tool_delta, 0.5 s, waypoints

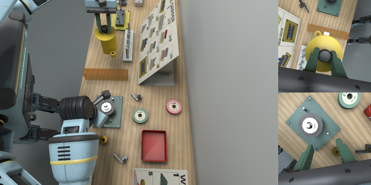R -135 656 187, 16 98 15, 83 -5 -55, 54. L -130 523 527, -1 94 -35, -100 0 1, 27. Camera 777, 2 91 42, 100 -3 0

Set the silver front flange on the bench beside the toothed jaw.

R553469514492509546500 L500500499500500500473
